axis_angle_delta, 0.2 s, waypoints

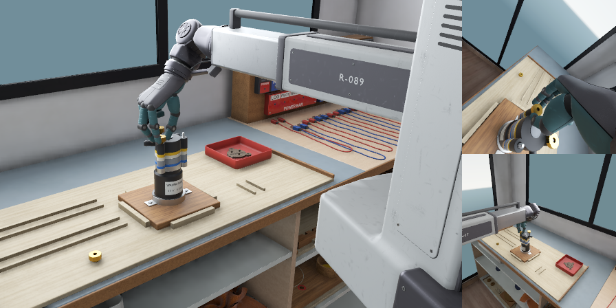R 595 344 199, 0 -2 -100, -38 92 -2, 16, tips 15 32 121, 24 62 123, 6 65 122, -8 30 73, -16 31 63. Base. Camera -399 533 572, 87 -31 -38, -32 -95 3

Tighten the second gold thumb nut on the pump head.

position: -0.1 0.1 0.0; rotation: 0.02 -0.03 -1.00 28.0; gripper: 0.1; thumb: 0.2 1.8 -0.7; index: -0.2 -0.9 -0.3; middle: 0.0 -0.9 -0.4; ring: 0.0 -0.1 -0.4; little: 0.1 -0.1 -0.4
base: 0.0 0.0 0.0
